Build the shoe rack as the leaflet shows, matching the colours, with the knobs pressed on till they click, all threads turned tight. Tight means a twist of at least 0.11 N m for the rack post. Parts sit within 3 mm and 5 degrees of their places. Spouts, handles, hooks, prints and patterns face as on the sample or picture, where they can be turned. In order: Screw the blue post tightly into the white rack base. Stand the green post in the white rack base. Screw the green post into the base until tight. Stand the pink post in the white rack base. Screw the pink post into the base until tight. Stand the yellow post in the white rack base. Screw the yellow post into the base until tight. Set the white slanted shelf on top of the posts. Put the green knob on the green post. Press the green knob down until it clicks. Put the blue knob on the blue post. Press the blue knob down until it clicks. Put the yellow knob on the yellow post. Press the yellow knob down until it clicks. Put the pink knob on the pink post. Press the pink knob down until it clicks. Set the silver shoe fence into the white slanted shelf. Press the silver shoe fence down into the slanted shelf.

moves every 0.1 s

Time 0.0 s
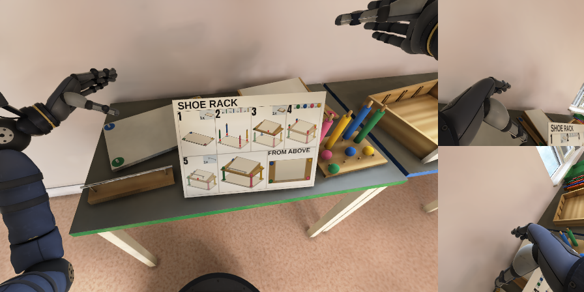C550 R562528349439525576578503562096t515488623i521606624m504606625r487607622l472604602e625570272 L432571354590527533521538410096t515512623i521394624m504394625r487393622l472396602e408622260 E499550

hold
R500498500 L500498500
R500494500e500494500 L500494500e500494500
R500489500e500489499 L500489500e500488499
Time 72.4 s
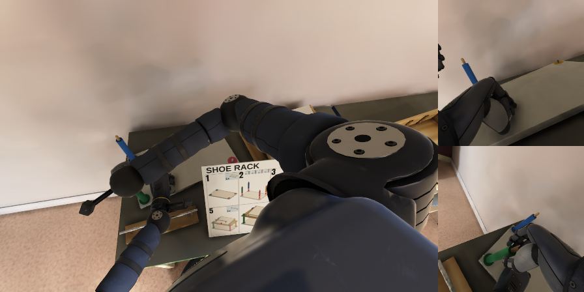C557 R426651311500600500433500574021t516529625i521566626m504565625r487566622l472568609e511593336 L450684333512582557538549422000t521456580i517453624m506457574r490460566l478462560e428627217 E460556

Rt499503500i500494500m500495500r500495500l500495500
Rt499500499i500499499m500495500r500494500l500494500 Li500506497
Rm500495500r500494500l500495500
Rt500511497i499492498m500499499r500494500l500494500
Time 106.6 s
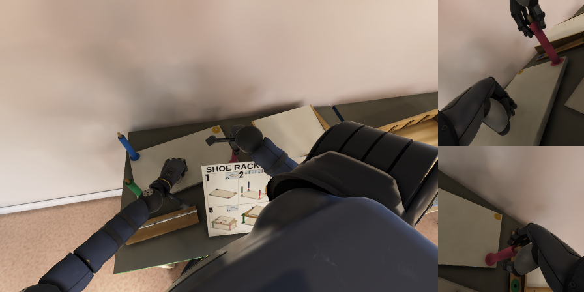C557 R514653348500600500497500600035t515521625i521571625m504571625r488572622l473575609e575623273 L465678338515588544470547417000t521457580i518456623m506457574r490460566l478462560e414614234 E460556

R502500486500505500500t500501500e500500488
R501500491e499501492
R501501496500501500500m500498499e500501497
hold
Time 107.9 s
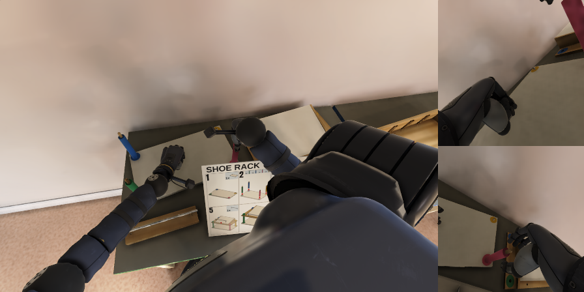C557 R515640347500600500501500600042t515518625i521575626m504575625r488576622l473577609e573624276 L461676353508588546486547413000t521457580i518456623m506457574r490460566l478462560e423613243 E460556

R535476511499502500500 L500514502
R545486514499502500500e527485497 L501509499
R550495515500503500500 Le502500500
R552498516
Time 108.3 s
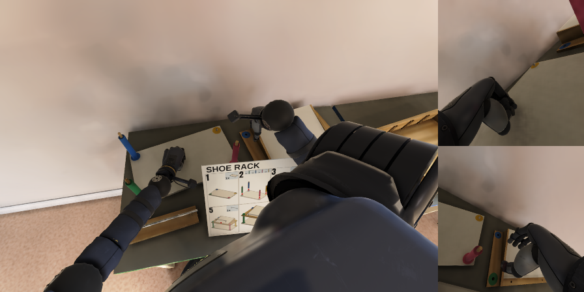C557 R533633353500600499504501600042t515518625i521575626m504575625r488576622l473577609e583618275 L461680353507588546487547413000t521457580i518456623m506457574r490460566l478462560e428615242 E460556

R551498516500502500500
R551499516500503499500
R552499515501503499500
R552499509501502500500
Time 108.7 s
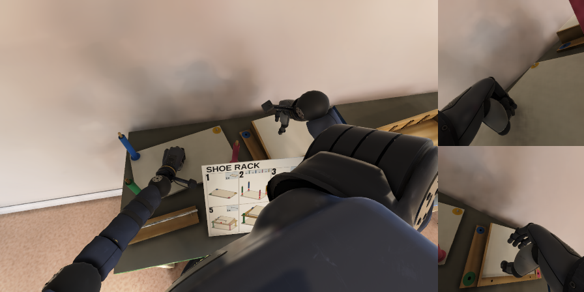C557 R556633360500600500507500600042t515518625i521575626m504575625r488576622l473577609e591612269 L461680353507588546487547413000t521457580i518456623m506457574r490460566l478462560e428615242 E460556

R552499501500502500500
R551499491500503499500
R549498481500503499500
R546498473500503500500
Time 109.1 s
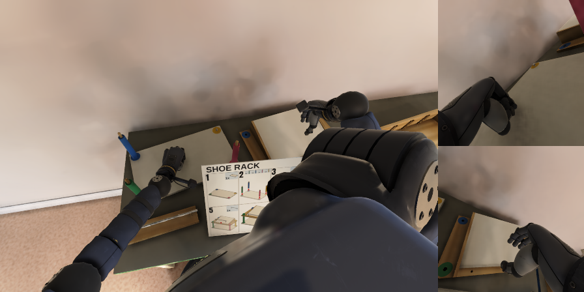C557 R576632357500600500511500599042t515518625i521575626m504575625r488576622l473577609e596607258 L461680353507588546487547413000t521457580i518456623m506457574r490460566l478462560e428615242 E460556

R544499469
R543499467500502499500
R543499467500503499500e489494465
R542499467500503500500e486497469
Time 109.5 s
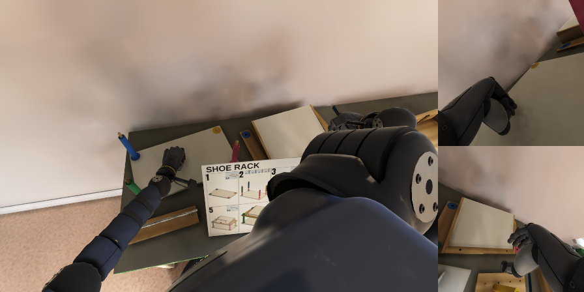C557 R598631342500600500515500599042t515518625i521575626m504575625r488576622l473577609e594602241 L461680354507588546487547413000t521457580i518456623m506457574r490460566l478462560e428615243 E460556

R541501468500502500500
R540505469500502500500
R536509473500502500500e489499483
R523515483500502500500e484512495
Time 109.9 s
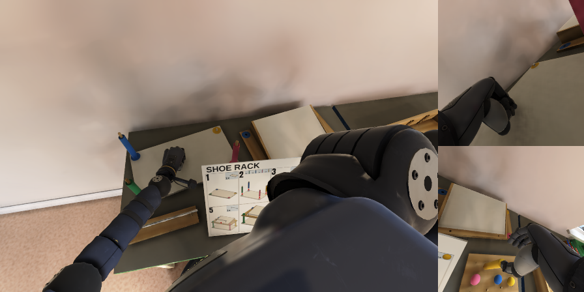C557 R616633328500600500518500598042t515518625i521575626m504575625r488576622l473577609e589600230 L461680354507588546487547413000t521457580i518456623m506457574r490460566l478462560e428615243 E460556

R509518493e486514501
R502512499
hold
R499500500
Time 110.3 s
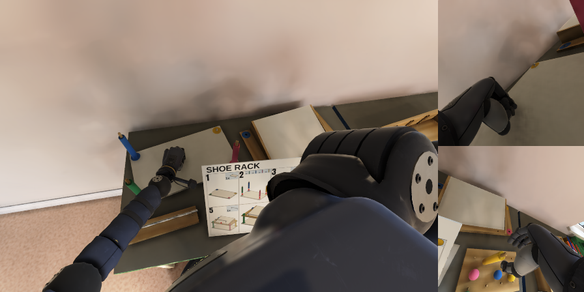C557 R618638326500600500519500598042t515518625i521575626m504575625r488576622l473577609e586603230 L461680353507588546487547413000t521457580i518456623m506457574r490460566l478462560e428615242 E460556

hold
hold
hold
R500500500
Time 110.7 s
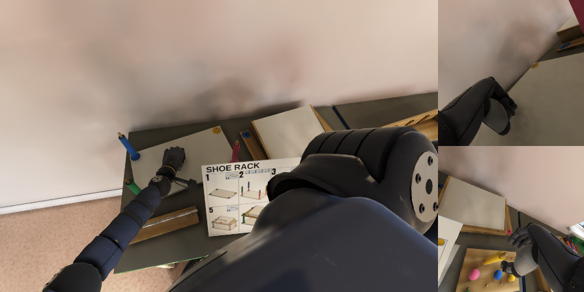C557 R618638326500600500519500598042t515518625i521575626m504575625r488576622l473577609e586603230 L461680353507588546487547413000t521457580i518456623m506457574r490460566l478462560e428615242 E460556

R501498498
hold
hold
hold
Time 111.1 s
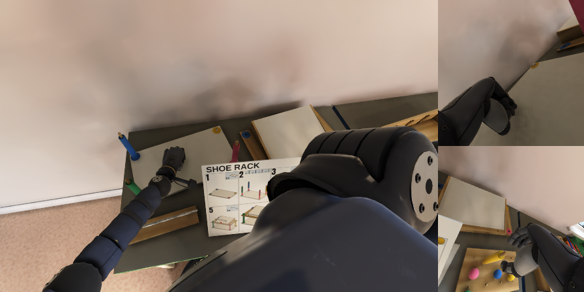C557 R618638326500600500519500598042t515518625i521575626m504575625r488576622l473577609e586603230 L461680354507588546487547413000t521457580i518456623m506457574r490460566l478462560e428615243 E460556

R500509500
R500518500
R500523500
R500525499
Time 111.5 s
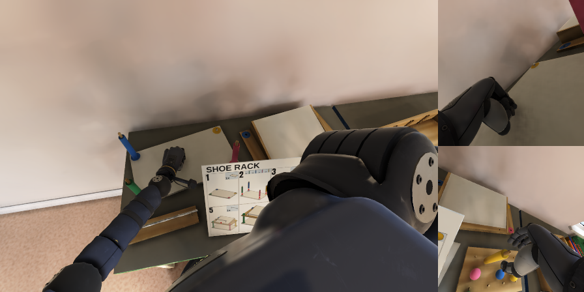C557 R618644326500600500519500598042t515518625i521575626m504575625r488576622l473577609e584605230 L461680353507588546487547413000t521457580i518456623m506457574r490460566l478462560e428615242 E460556

R500523499
R500518500
R500510500
R500503500
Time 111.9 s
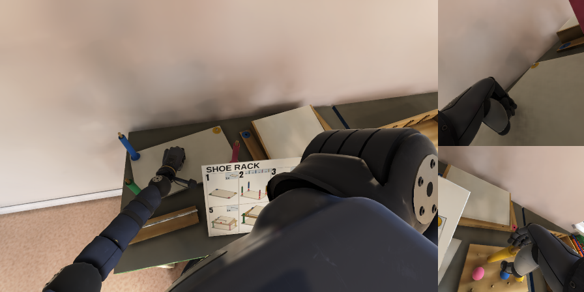C557 R618652326500600500519500598042t515518625i521575626m504575625r488576622l473577609e581607231 L461680353507588546487547413000t521457580i518456623m506457574r490460566l478462560e428615242 E460556

hold
hold
Rt500509500i500491500m500492500r500492500l500493500
Rt500513500i500488500m500488500r500488500l500489500
Rt500512500i500487500m500488500r500488500l500489500
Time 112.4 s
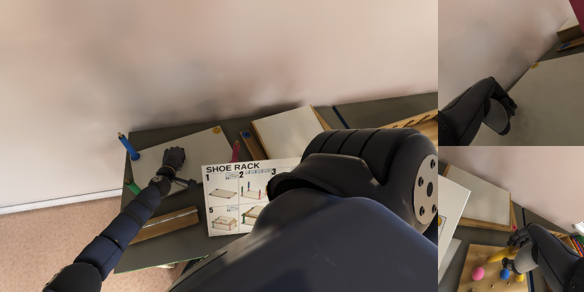C557 R618652326500600500519500598024t515527625i521566626m504566625r487567622l473569610e581607231 L461680353507588546487547413000t521457580i518456623m506457574r490460566l478462560e428615242 E460556

Rt500510500i500494500m500490500r500490500l500490500
Rt500504500i500494500m500495500r500495500l500494500
Rt500504498i499496499m500500499r500495500l500494500
Rt501512495i499492497m500498498
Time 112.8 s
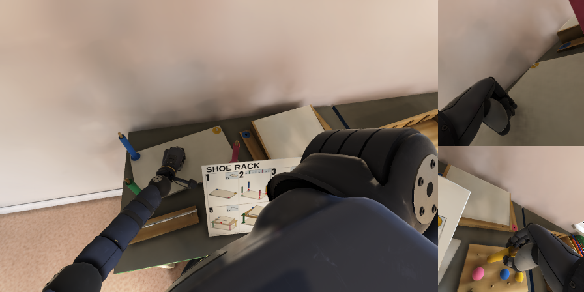C557 R618652326500600500519500598018t515529625i521562626m504563625r487559622l473560610e581607231 L461680354507588546487547413000t521457580i518456623m506457574r490460566l478462560e428615243 E460556

Rt502521493i499490496m500496498
R500495500t502518494r500499500
R500487500t502513496i500491497m501496498
R500481500
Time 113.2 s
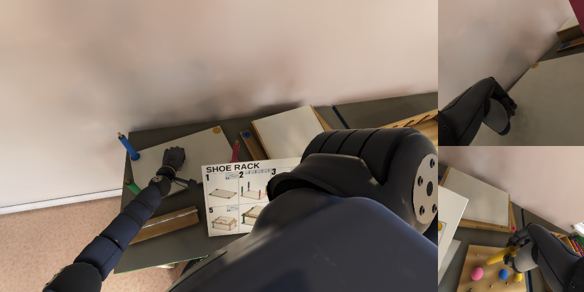C557 R618650326500600500519500598016t515532624i521563626m504563625r487558622l473559610e582606230 L461680353507588546487547413000t521457580i518456623m506457574r490460566l478462560e428615242 E460556

R500480499t501512496
R500484500
hold
Rt502515496
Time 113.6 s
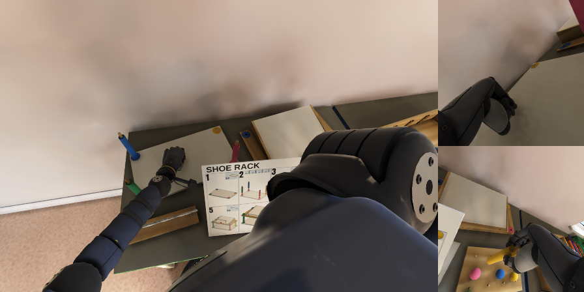C557 R618644326500600500519500598016t515531624i522562625m504563625r487558622l473559610e584604230 L461680354507588546487547413000t521457580i518456623m506457574r490460566l478462560e428615242 E460556

hold
Ri499490497
Rm500495498e503495497
Re513483493
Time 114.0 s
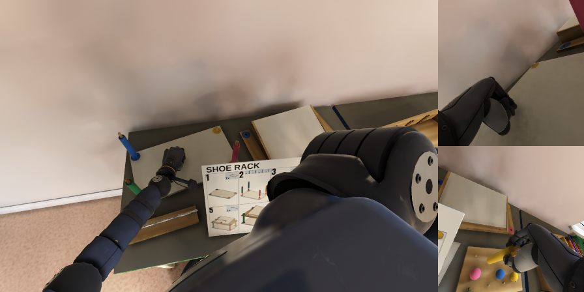C557 R618644326500600500519500598016t515532624i522562626m504563625r487558622l473559610e585604229 L461680353507588546487547413000t521457580i518456623m506457574r490460566l478462560e428615242 E460556

Re519474490
Re521470491
Re521468493
Re520467495
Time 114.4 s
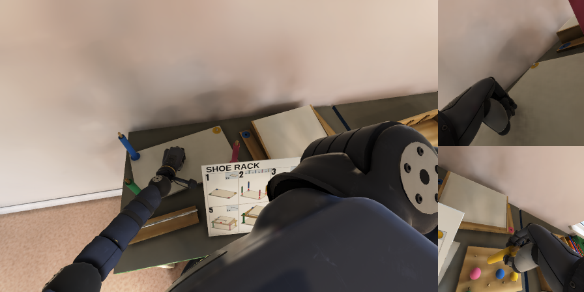C557 R618644326500600500519500598016t515532624i522562626m504563625r487558622l473559610e594591226 L461680354507588546487547413000t521457580i518456623m506457574r490460566l478462560e428615243 E460556

Re516474498
hold
hold
hold
hold
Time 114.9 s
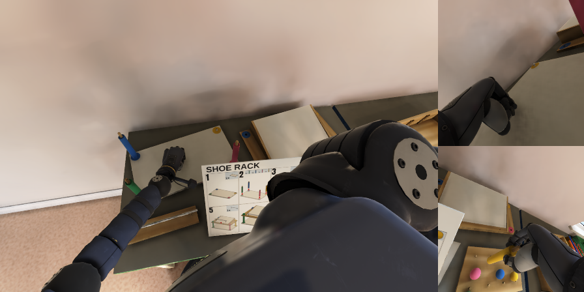C557 R618644326500600500519500598016t515532624i522562626m504563625r487558622l473559610e598584225 L461680354507588546487547413000t521457580i518456623m506457574r490460566l478462560e428615243 E460556

R491497506e496510503 L500505500
R481495513500499500500e491522508 L500510500
R471494521500498500500e487533515 L500512498e514506497
R463493527500497500500e492531521 L499512495e510507495
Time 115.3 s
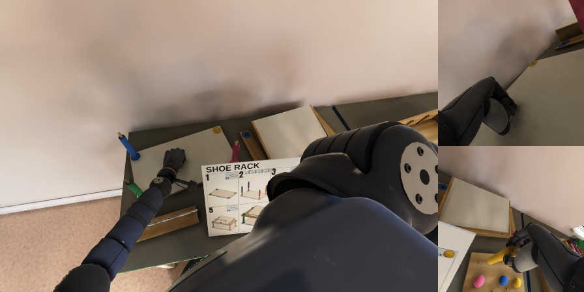C557 R611642331499600500517500598016t515532624i522562626m504563625r487557622l473559610e594593229 L461683353507588546487547413000t521457580i518456623m506457574r490460566l478462560e432617242 E460556

R459491530500497500500e499522525 L499511493e510507493
R457491530500497500500 L498515491i500499500e511508492
R457492531500496500500 L498515493i500499500
R457492533500496500500 Li500499500
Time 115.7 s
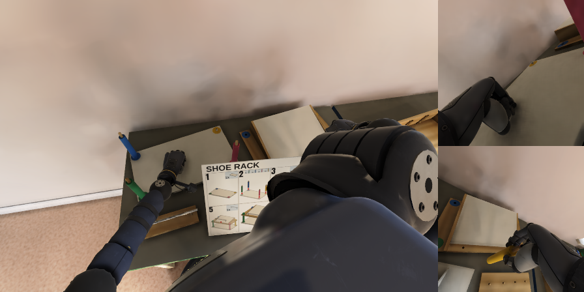C557 R595639343500600501513499599016t515532624i522562626m504563625r487557622l473559610e595602242 L461684353507587548488549414000t521456580i517451625m506457574r490460566l478462560e434619241 E460556

R457492534500497500500t503515495i499489496 L498514496
R457492533500497500500 L498514496
R457492533500497500500 Li500501500
R457492533500497500500t502512496i499491497
